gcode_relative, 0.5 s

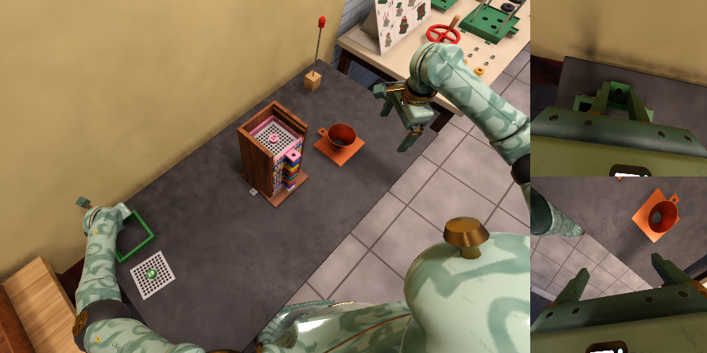R 535 -232 299, -1 1 -100, 100 1 -1, 110. L 521 619 25, 40 30 -86, 57 -82 -2, 31. Base. Camera 136 169 895, 47 -6 -88, -16 -99 -1

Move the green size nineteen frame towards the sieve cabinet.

T2 G91 G1 X-16.0 Y-39.5 Z33.1 A-0.2 B0.5 C-24.6 S16.2
